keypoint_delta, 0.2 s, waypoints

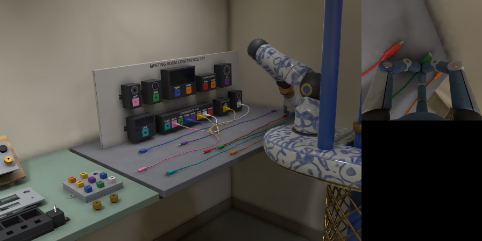R 618 506 1891, 43 82 39, 89 -29 -36, 4, tips 0 -11 131, 8 5 130, -9 6 131. Base. Camera 526, -1 26 97, 100 5 0

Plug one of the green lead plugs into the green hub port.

R496487496503499497495502501t500504499i496498498m505497497 B500500500
